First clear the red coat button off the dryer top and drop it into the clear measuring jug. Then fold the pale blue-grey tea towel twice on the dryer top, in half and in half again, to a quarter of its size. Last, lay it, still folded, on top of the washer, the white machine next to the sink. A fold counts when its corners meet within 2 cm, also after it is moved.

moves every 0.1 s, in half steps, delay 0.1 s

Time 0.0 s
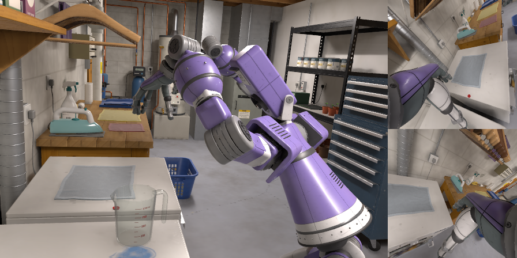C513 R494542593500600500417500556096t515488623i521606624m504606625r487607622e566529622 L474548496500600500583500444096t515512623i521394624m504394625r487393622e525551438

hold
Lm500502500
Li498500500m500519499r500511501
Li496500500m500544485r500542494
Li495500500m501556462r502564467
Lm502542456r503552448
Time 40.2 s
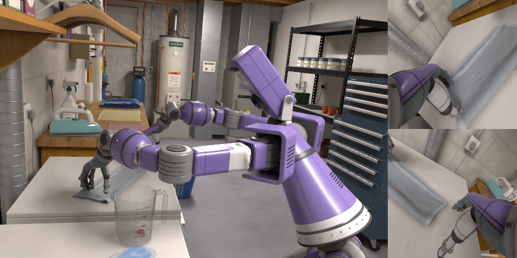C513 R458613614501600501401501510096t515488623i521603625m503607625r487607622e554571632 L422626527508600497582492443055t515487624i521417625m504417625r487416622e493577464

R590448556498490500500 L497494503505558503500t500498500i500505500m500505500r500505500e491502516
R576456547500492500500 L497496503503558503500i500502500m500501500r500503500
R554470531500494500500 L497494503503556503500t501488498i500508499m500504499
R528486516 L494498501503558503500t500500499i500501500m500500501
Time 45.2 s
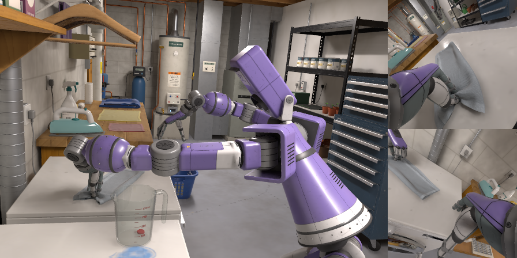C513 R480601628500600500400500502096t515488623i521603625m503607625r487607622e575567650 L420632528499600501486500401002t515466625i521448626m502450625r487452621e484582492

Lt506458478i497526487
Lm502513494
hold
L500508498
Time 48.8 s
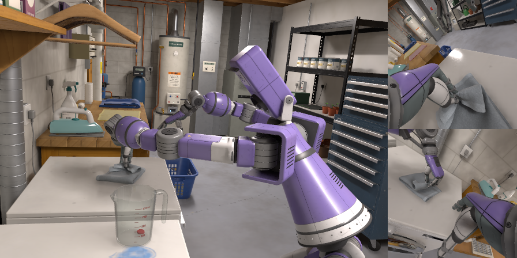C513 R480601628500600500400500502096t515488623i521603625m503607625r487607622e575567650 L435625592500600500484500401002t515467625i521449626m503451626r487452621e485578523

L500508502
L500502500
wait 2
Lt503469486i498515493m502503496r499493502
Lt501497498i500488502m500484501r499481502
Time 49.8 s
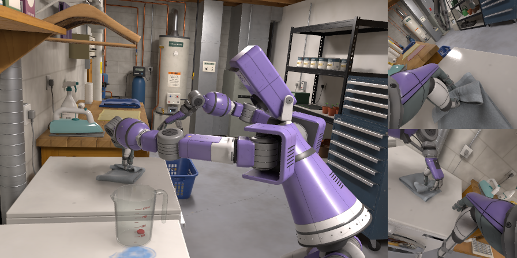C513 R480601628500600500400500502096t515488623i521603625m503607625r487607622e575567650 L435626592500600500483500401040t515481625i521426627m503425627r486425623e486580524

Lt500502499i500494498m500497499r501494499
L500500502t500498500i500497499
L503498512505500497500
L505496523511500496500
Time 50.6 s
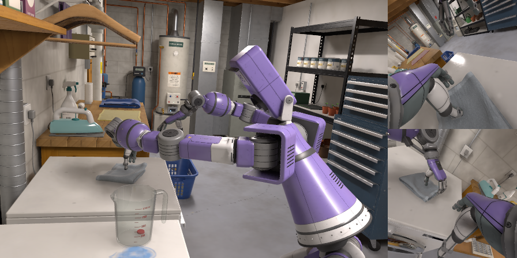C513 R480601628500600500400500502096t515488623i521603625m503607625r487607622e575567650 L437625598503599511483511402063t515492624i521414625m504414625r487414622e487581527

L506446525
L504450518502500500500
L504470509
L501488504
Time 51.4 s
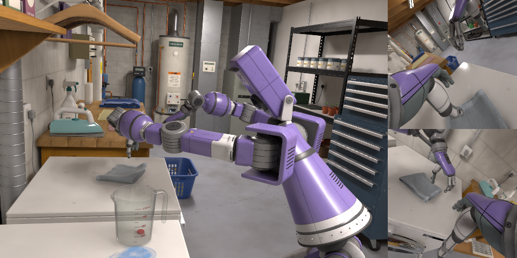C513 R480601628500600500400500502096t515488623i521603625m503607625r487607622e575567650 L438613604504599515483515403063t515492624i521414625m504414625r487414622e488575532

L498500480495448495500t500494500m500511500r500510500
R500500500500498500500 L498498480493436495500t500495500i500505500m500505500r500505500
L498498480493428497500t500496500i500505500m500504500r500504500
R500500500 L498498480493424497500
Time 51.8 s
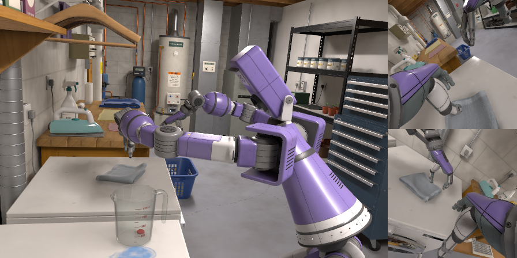C513 R480601628500600500400500502096t515488623i521603625m503607625r487607622e575568650 L437613601501599511517511402048t515485624i521420625m504424625r487423622e484575514

L498498480495426495500t500496500i500504500e501456469
L496496480495426495500t500495499i500503500m500501500
L496496480493426495500t500501500i500500501
L496498480493426495500t500496500i500502500m500501500
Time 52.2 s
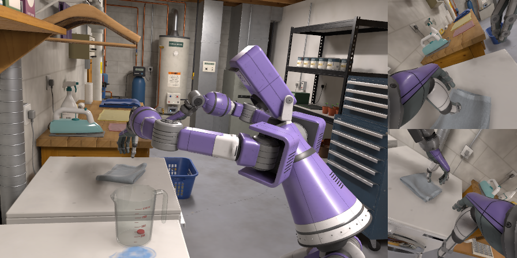C513 R480601628500600500400500501096t515488623i521603625m503607625r487607622e575567650 L436613596498600506566506425040t515481624i521426625m504425625r487425622e483566506

R500500500 L494500481493424495500t501489498i500506499m500504499
L493500479495424497500t500500501i500501500m500500501e507482540
L495500478498424498500m500499501e508482545
L495502478498424498500t499507501i500496501e510490547
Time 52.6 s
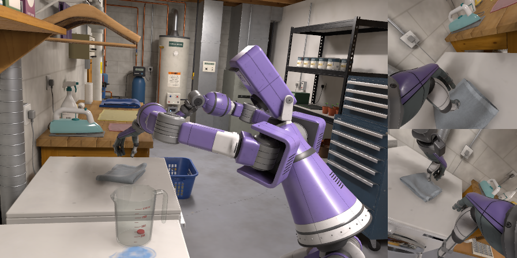C513 R480601628500600500400500502096t515488623i521603625m503607625r487607622e575567650 L435613592499600501595501470030t516474623i521429625m504427625r487425622e485562512

L495506478498424498500e511498553
L495506478500424500500i500499500e512500557
L495506478500424500500e517502558
L495504478500426500500
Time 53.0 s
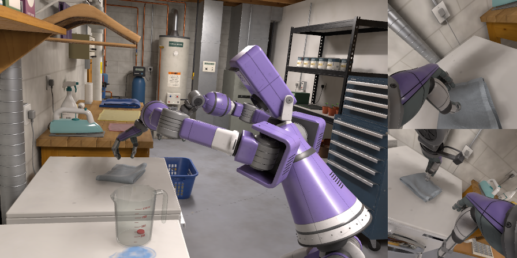C513 R480601628500600500400500502096t515488623i521603625m503607625r487607622e575568650 L434613587500600500597500525040t515481624i521426626m504425626r487425622e487561522

L495504478500428500500
L495508478500426498500
L496504482500438498500
L497504488498454500500
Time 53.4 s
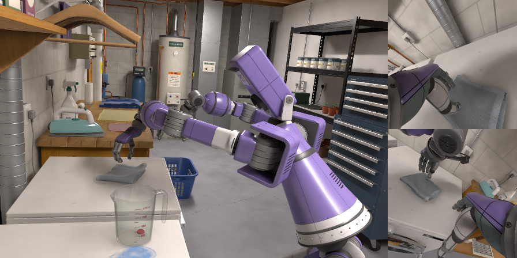C513 R480601628500600500400500502096t515488623i521603625m503607625r487607622e575567650 L433614582500600501569499572040t515480624i521426626m504425626r487425622e491564536

L498502492498474500500
hold
hold
R507500523500502500500 L508502507500516502500
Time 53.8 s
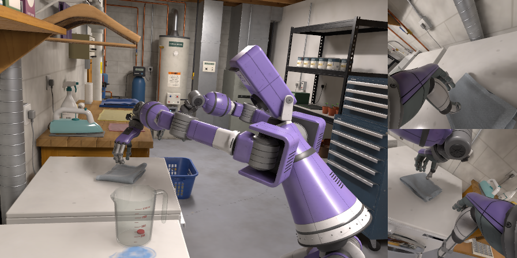C513 R480601628500600500400500502096t515488623i521603625m503607625r487607622e575567650 L433615580500600500551500586040t515480624i521426626m504425626r487425622e496567545

R513500550500504500500 L519502514500532502500
R520500573500506500500 L529502518500548500500
R523500587500506500500 L534504523500558498500
R521500579500506500500 L538506526500564498500
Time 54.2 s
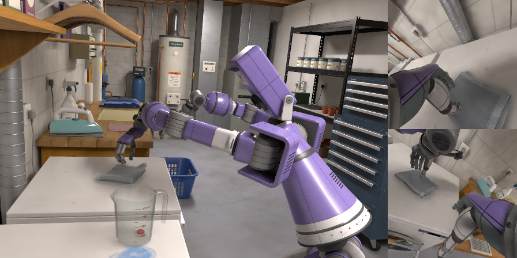C513 R483601637500600500400500504096t515488623i521603625m503607625r487607622e578568652 L436615583499600500568501573040t515480624i521426626m504425626r487425622e491565536

R514500556 L538504526500564500500e486476446
R508500529500502500500 L537504527502564500500e489478449
L536504525502564498500e490488453
L536506525500564498500e491496457
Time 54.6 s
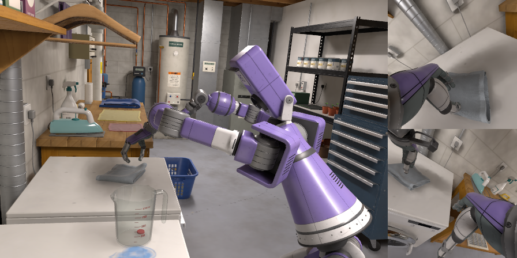C513 R486601650500600500400500507096t515488623i521603625m503607625r487607622e583569654 L444616589499600500594501534040t515480624i521426626m504425626r487425622e487561524

L536506525500562500500e492498463
L532508524500552500500
L527514519500544498500
L517522511502528498500
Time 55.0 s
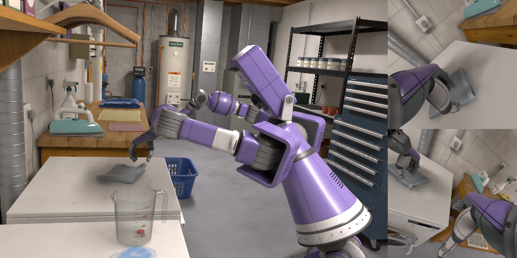C513 R486601650500600500400500507096t515488623i521603625m503607625r487607622e583569654 L452617594499600500599501490040t515481624i521426626m504425626r487425622e485560516

L508528507502514500500
L502532502
L500532502
L500532500
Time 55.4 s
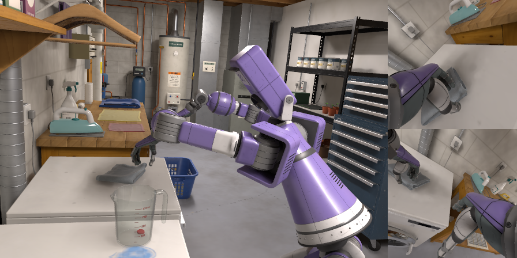C513 R486601650500600500400500507096t515488623i521603625m503607625r487607622e583569654 L454623596500600500597500476040t515481624i521426626m504425626r487425622e485564514

L502528500
L506516499
L510506498
Re500502500 L513502495e501492496
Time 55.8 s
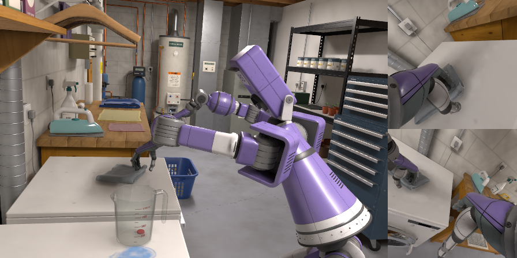C513 R486601650500600500400500507096t515488623i521603625m503607625r487607622e583569654 L455628596500600500597500476040t515480624i521426626m504425626r487425622e484566515

L515500495
L516500497
L514500497
L508500498
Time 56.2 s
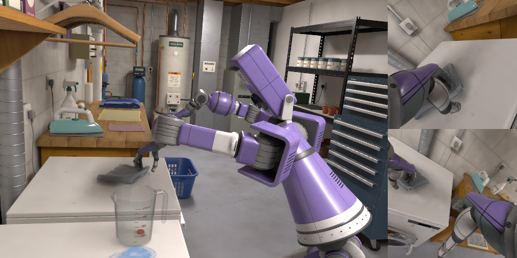C513 R486601650500600500400500507096t515488623i521603625m503607625r487607622e583569654 L458629595500600500597500476040t515481624i521425626m504425626r487425622e484565514

Lm500501499
hold
hold
L500478500
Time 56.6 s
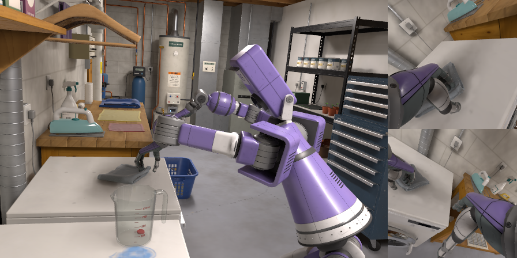C513 R486601650500600500400500507096t515488623i521603625m503607625r487607622e583569654 L459629594500600500597500477040t515481624i521425626m504426625r487425622e484565514

L497458505500502500500
L480456521500510500500
L465470536500518500500
L462482541500520500500m500500501
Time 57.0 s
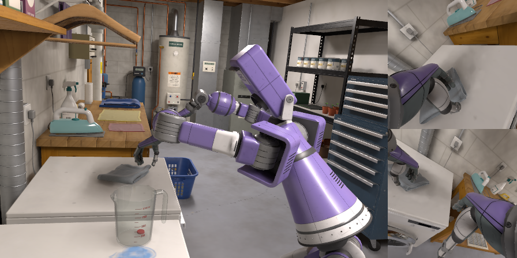C513 R486601650500600500400500507096t515488623i521603625m503607625r487607622e583569654 L456621597500600500596500472040t515481624i521425626m504426625r487425622e485563514

Re498500500 L467490536500516500500e506498525
L480494521
hold
hold
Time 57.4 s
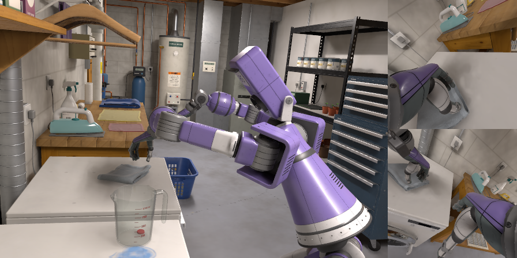C513 R486601650500600500400500507096t515488623i521603625m503607625r487607622e583569654 L450619603500600500593500463040t515481624i521425626m504426626r487425622e486563519

hold
L500502500500502500500
hold
Lt500501500i500499500m500500499
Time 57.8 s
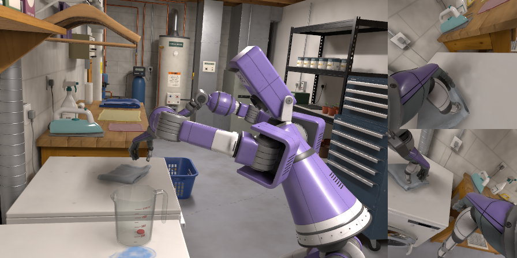C513 R486601650500600500400500507096t515488623i521603625m503607625r487607622e583569654 L450619603500600500593500462040t515481624i521425626m504426626r487425622e486563519

Lt500508501i499491501m500509495r500506498
Lt500519501i497480501m501526477r501520487
Lt500526500i495476500m502527462r502535463
Lt500524498i495478497m502519459r502529455
Lm501507475r502514463
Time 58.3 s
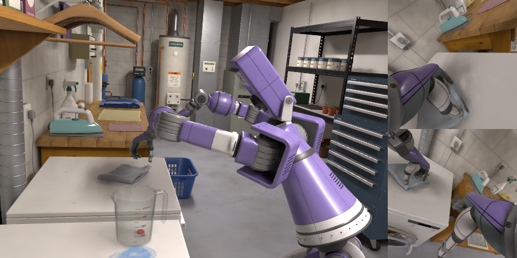C513 R486601650500600500400500507096t515488623i521603625m503607625r487607622e583569654 L450619603500600500593500462054t515497626i518407627m505450604r488447607e486563519

Lm500502487
Lm500501494r501501493
Lm500500496r500499495
L499510504
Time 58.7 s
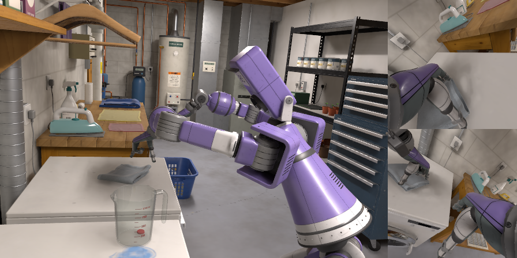C513 R486601650500600500400500507096t515488623i521603625m503607625r487607622e583569654 L450619603500600500593500462071t515512623i515394624m506457576r490461570e486563519

L494528511
L493542516
L497544513
L499534506
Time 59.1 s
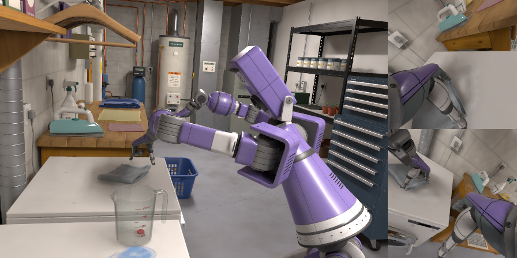C513 R486601650500600500400500507096t515488623i521603625m503607625r487607622e583569654 L449624605500600500593500462071t515512623i515394624m506457574r490460567e486566522

L500520498
L497510488
L494504475
L494502475
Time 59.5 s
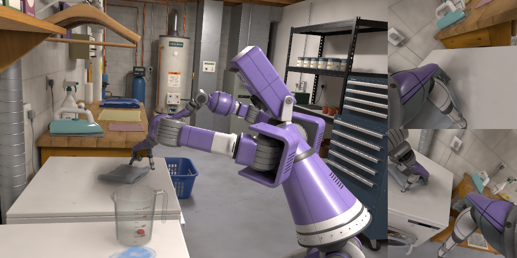C513 R486601650500600500400500507096t515488623i521603625m503607625r487607622e583569654 L449630605500600500593500462071t515512623i515394624m506457574r490460567e485569522

hold
L500500498
hold
hold
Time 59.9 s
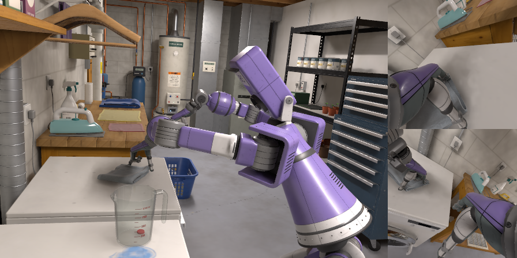C513 R486601650500600500400500507096t515488623i521603625m503607625r487607622e583569654 L448630602500600500593500462071t515512623i515394624m506457574r490460567e485569518

L500498498500498502500
L500496498
L499498496500500500500
L499500494500500498500
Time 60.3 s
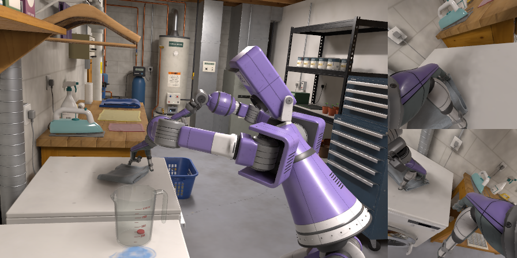C513 R486601650500600500400500507096t515488623i521603625m503607625r487607622e583569654 L448629601499600500593501463071t515512623i515394624m506457574r490460567e485569518

L497504497497500495500e501496506
L498508500496500489500e503496514
hold
hold
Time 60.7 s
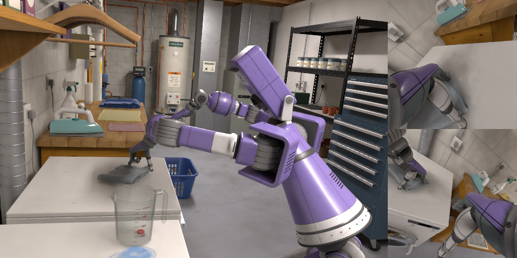C513 R486601650500600500400500507096t515488623i521603625m503607625r487607622e583569654 L448630601504600498593495463071t515512623i515394624m506457574r490460567e485568519

hold
hold
L497500503t500498501i500503501
L495500503t500496501i500505501
L495500503500500498500i500504501
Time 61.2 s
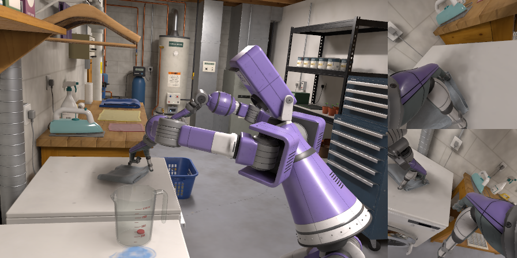C513 R486601650500600500400500507096t515488623i521603625m503607625r487607622e583569654 L448630601504600498593495463071t515512623i515395624m506457574r490460567e485568519

L494502501t500494501i500506501
L492502502t500491502i500511502r500500499
L492500502t501477503i501525503m500500497r500500497
Lt501465502i502537501
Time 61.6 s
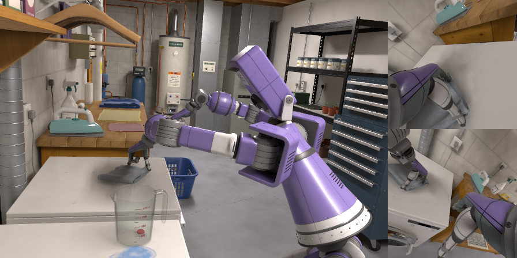C513 R486601650500600500400500507096t515488623i521603625m503607625r487607622e583569654 L446630602505600498593495463061t515505624i515401625m506457574r490460566e485569520

Lt501472500i502529499m500500497r500500497
Lt501487498i501514498m500500497r500500497
Lt501479492i501518493m500500497r500500497
Lt501477493i502522494m500500497r500500497
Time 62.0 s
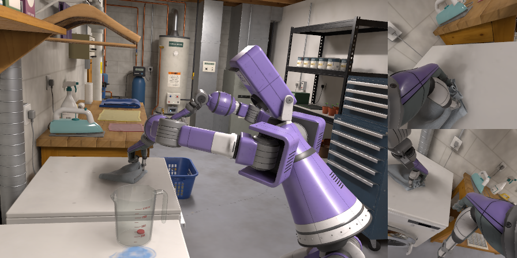C513 R486601650500600500400500507096t515488623i521603625m503607625r487607622e583569654 L446630602505600498593495463014t516475627i517434626m506457571r490460563e485569521

Lt500484496i501517497m500500497r500500497
Lt500492499i501511499m500500497
Lt500493499i501509498m500500497r500499498
Lt500494498i501507498m500499498
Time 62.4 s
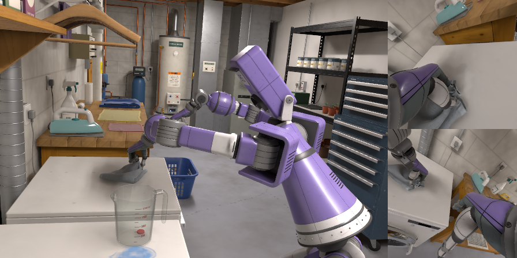C513 R486601650500600500400500507096t515488623i521603625m503607625r487607622e583569654 L446630602505600498593494463005t515468625i516440626m506457567r490460559e485569521

L500502500501502504500t500494498i500506498
L502506498509504521500t500502499i500498499m500500502r500500502
L503508497513506532500t500513500i499484500m500503505r500501506
L502506500509504521500t500519500i500478500m500500506r500500507
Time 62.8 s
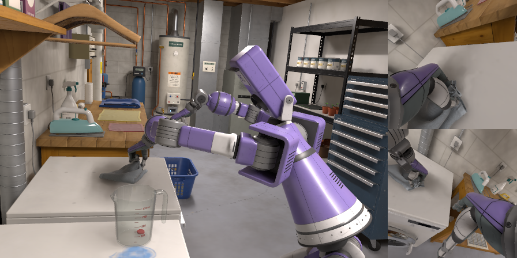C513 R486601650500600500400500507096t515488623i521603625m503607625r487607622e583569654 L446631602499600500592501462007t515470624i516439626m506456565r490459558e485569519

L497504503503500505500t500519500i499479499m500500504r500500506
L493504504500498498500t500516499i500485498m500499505r500500503
L490504502499496496500t500512499
L492506502t500510499i500499500
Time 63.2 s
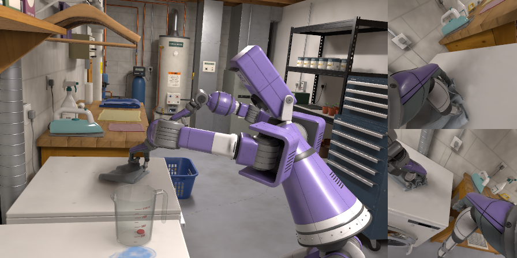C513 R486601650500600500400500507096t515488623i521603625m503607625r487607622e583569654 L445631602490599504591511461035t515487624i515416625m506457571r490459566e484569517

L493504504500498498500i500503501
L495504503t500500501i500505501
L494504501t501490501i501509500m500500499r500500499
L498504500t501481500i501515499m500500497r500500497
